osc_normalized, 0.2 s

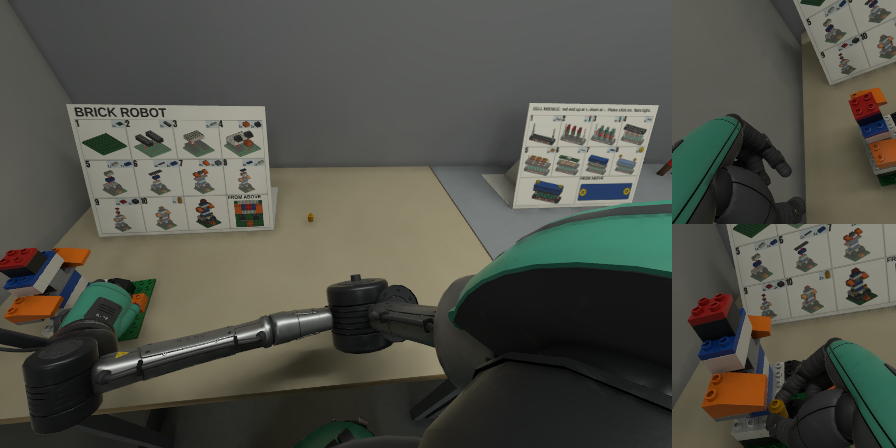R 490 174 81, 50 60 -63, 76 -64 -1, 2, tips 15 36 124, 16 61 125, 6 45 63, -10 42 56, -22 42 50. L 491 308 244, -1 -1 -100, -100 9 1, 11, tips 15 -28 124, 15 -66 125, 6 -43 74, -10 -40 66, -21 -39 60. Base. Head -34 40. Camera 107 -47 491, 58 -43 -69, -56 -82 5

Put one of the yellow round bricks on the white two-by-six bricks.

[0.024, 0.037, -0.010, 0.001, 0.002, -0.020, 0.99, 0.000, 0.000, 0.000, 0.000, 0.000, 0.000, 0.000, 0.000, 0.000, 0.000, 0.000, 0.000, 0.000, 0.000, 0.000, 0.000, 0.003, 0.001, 0.000, 0.000, 0.000, 0.78, 0.000, 0.000, 0.000, 0.000, 0.000, 0.000, 0.000, 0.000, 0.000, 0.000, 0.000, 0.000, 0.000, 0.000, 0.000, 0.000, 0.000, 0.000, 0.000, 0.000]
